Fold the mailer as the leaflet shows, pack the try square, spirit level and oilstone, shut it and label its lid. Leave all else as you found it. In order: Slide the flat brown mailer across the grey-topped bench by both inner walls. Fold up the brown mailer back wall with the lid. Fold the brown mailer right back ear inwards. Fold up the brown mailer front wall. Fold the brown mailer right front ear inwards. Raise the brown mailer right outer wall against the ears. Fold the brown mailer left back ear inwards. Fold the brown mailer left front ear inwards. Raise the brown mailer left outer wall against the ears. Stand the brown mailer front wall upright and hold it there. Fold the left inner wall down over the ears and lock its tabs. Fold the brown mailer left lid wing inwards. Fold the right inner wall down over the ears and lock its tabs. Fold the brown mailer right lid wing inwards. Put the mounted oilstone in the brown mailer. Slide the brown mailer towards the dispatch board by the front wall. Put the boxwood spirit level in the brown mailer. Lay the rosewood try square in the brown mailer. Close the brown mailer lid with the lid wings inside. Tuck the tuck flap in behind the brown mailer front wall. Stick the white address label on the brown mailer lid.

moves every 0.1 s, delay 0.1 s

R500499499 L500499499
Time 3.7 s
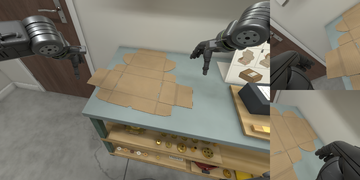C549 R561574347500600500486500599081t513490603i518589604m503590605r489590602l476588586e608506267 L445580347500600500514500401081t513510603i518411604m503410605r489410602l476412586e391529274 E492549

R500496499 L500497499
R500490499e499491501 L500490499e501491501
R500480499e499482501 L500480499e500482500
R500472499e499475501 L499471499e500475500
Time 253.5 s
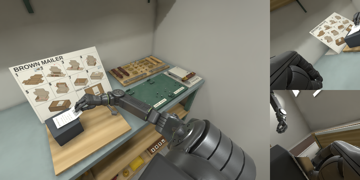C540 R433609346415543471467412467000t513535603i519545605m504542605r492535548l482534543e537610326 L369595243502590543516542411000t512465604i518458605m503459605r490458602l477456592e407556140 E450540

R501460498t500506498i500496498m501496498 L523496435
R497456497500502500500r500501499 L524496435
R491457493500504500500e503488510 L523496437
R481466485500508500500e500493506 L521497444e549514473
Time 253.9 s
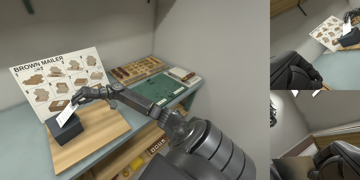C540 R432597345414543472466412467000t513535603i520545604m506542605r492536547l482535543e538607330 L375594224501590543516542411000t512465604i518458605m503459605r490458602l477456592e424560125 E450540

R469479476500514501500e497500501 L516497455e539513481
R459490468500519501500t500508497m499494497 L511498470
R452497463500523501500t500510496i498495498 L506499484
R450499461500524501500t500511496m499493496
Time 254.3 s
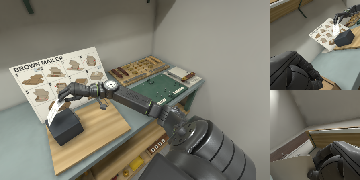C540 R421590338411544486461412472000t513535603i520545604m505542605r492536547l482535543e536607330 L380593210502590543516542411000t512465604i518458605m503459605r490458602l477456592e435564120 E450540

R450498460500523501500e473468525
R452498461500523502500i499494498
R453501462500523501500
R452504463500524499500
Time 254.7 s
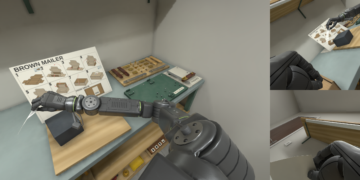C540 R403589325410542510457411484000t513535603i519545605m505542605r492536547l482535543e524596338 L380593209502591542516542410000t512465604i518458605m503459605r490458602l477456592e436564120 E450540

R450504462501524498500
R450503461501524498500
R451502462501523499500
R457501465500520499500
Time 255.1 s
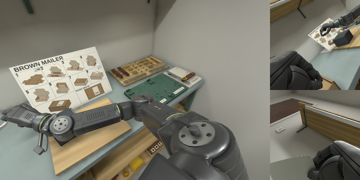C540 R387590314416542534454411497000t513535603i520545605m505542605r492536547l482535543e500596330 L380593209502591542516541410000t512465604i518458605m503459605r490458602l477456592e436564120 E450540

R467500472500515499500
R479500481500511499500
R489500490
hold
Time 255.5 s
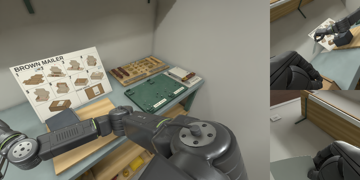C540 R376591305424543549453412505000t513535603i520545605m505542605r492536547l482535543e487598320 L381593209502591542516542410000t512465604i518458605m503459605r490458602l477456592e436564121 E450540

hold
hold
hold
B500501499
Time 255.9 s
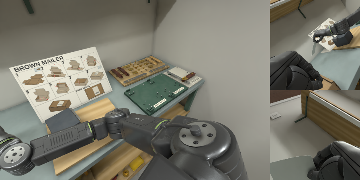C540 R375591305424543549453412505000t513535603i520545605m505542605r492536547l482535543e486598319 L381593209502591542516542410000t512465604i518458605m503459605r490458602l477456592e436564120 E450540

B499504498
B497509495
B494514491
B492519488
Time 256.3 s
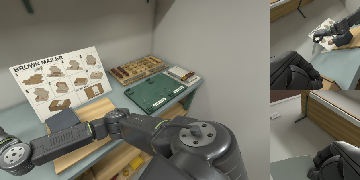C540 R375591305424543549453412505000t513535603i520545605m505542605r492536547l482535543e486598319 L380593209502591542516541410000t512465604i518458605m503459605r490458602l477456592e437564120 E450540

B491525485
B490530482
B488534479
B486538476
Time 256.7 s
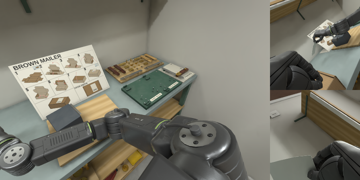C540 R375591305424543549453412505000t513535603i520545605m505542605r492536547l482535543e486598320 L380593209502591542516542410000t512465604i518458605m503459605r490458602l477456592e438564121 E450540

B485542474
B484546471
B482550469
B481554467
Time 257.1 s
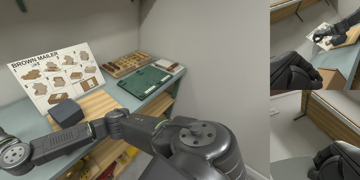C540 R375591305424543549453412505000t513535603i520545605m505542605r492536547l482535543e486598318 L380593209502591542516542410000t512465604i518458605m503459605r490458602l477456592e436564120 E450540

B480557465
B479560463
B479562462
B478564460
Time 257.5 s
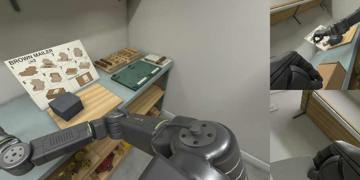C540 R375591305424543549453412505000t513535603i520545605m505542605r492536547l482535543e486598319 L380593209502591542516542410000t512465604i518458605m503459605r490458602l477456592e436564120 E450540

B478566459
B477568458
B477569458
B476569457
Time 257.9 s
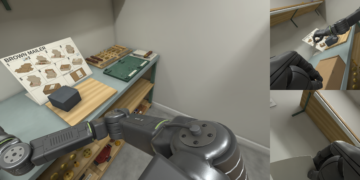C540 R375591305424543549453412505000t513535603i520545605m505542605r492536547l482535543e486598319 L380593209502591542516542410000t512465604i518458605m503459605r490458602l477456592e436564120 E450540

B476570457
R502499501 B476570457
Rt500509497 B477569458
B477568458
